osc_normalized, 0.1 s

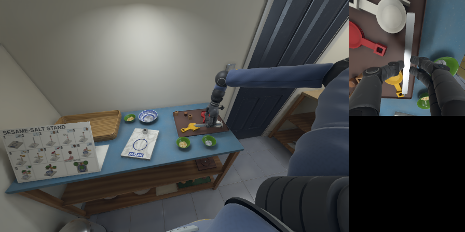R 642 -516 79, 1 7 -100, -98 21 0, 10, tips 0 -16 175, 15 16 177, -15 16 177. Base. Head -22 40. Camera 134 -41 702, 71 -28 -64, -37 -93 0

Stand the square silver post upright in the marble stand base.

[0.044, 0.148, 0.069, 0.113, -0.055, -0.017, 1.00, 0.000, 0.000, 0.000, 0.000, 0.000, 0.000, 0.000, 0.000, 0.000, 0.000, 0.000, 0.000, 0.000, 0.000]
